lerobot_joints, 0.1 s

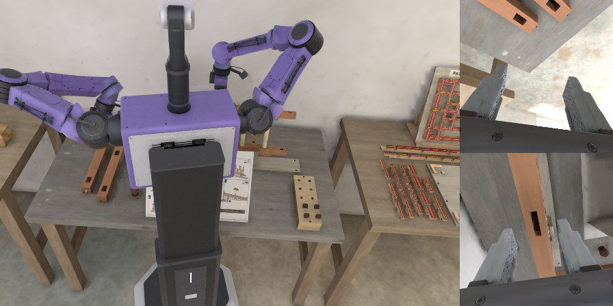R joints 158 40 27 128 -35 -70 -5, 393 -205 371, 1 0 -100, -97 26 -1, 50. L joints 124 60 44 133 56 114 -49, 327 295 284, -21 38 -90, -96 -25 12, 68. Torso joints 832. Base. Camera -830 92 1276, 69 -20 -69, -22 -97 7
{"right_j1.pos": 157.5, "right_j2.pos": 39.6, "right_j3.pos": 26.9, "right_j4.pos": 128.3, "right_j5.pos": -34.9, "right_j6.pos": -70.1, "right_j7.pos": -4.9, "right_grip.pos": 53, "left_j1.pos": 123.8, "left_j2.pos": 59.6, "left_j3.pos": 43.7, "left_j4.pos": 132.8, "left_j5.pos": 56.2, "left_j6.pos": 113.5, "left_j7.pos": -48.5, "left_grip.pos": 73, "t1.pos": 831.9, "forward.pos": 0.0, "left.pos": 0.0, "turn_left.pos": 0.0}

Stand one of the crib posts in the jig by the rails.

{"right_j1.pos": 161.8, "right_j2.pos": 41.7, "right_j3.pos": 30.6, "right_j4.pos": 125.6, "right_j5.pos": -26.5, "right_j6.pos": -80.7, "right_j7.pos": -3.6, "right_grip.pos": 53, "left_j1.pos": 120.6, "left_j2.pos": 58.1, "left_j3.pos": 39.3, "left_j4.pos": 135.3, "left_j5.pos": 48.0, "left_j6.pos": 101.7, "left_j7.pos": -61.4, "left_grip.pos": 73, "t1.pos": 831.8, "forward.pos": 0.0, "left.pos": 0.0, "turn_left.pos": 0.0}
